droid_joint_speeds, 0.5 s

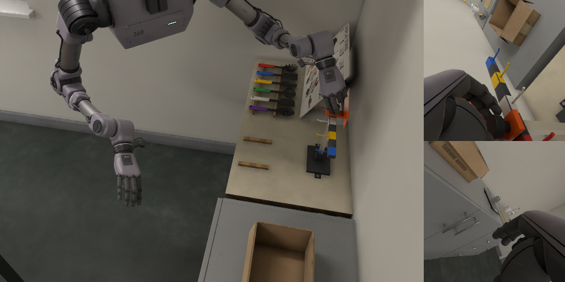R joints -30 15 125 155 42 -162, 368 -283 115, 33 -40 -85, 94 4 35, 96, tips 15 -12 123, 26 105 124, 5 106 125, -16 106 122, -40 102 103. L joints 5 45 116 41 -69 -28, 517 442 287, 28 35 -89, -78 62 0, 35, tips 15 -23 124, 23 -72 126, 5 -73 125, -11 -41 60, -27 -38 55. Torso joints 577. Base. Camera 1154 -419 1148, -60 35 -72, 51 86 -1

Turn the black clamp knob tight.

[-0.01, -0.02, 0.00, -0.01, -0.01, -0.01, 0.00, 0.000, 0.000, 0.000, 0.000, 0.000, 0.000, 0.000, 0.000, 0.000, 0.000, 0.000, 0.000, 0.000, 0.000, 0.000, 0.15, -0.44, -0.03, -0.74, -0.34, 0.34, 0.90, 0.005, -0.043, -0.013, -0.002, 0.024, -0.007, 0.000, 0.021, -0.008, 0.001, 0.000, -0.006, 0.001, 0.000, -0.006, 0.000, 0.000, 0.000, 0.000]
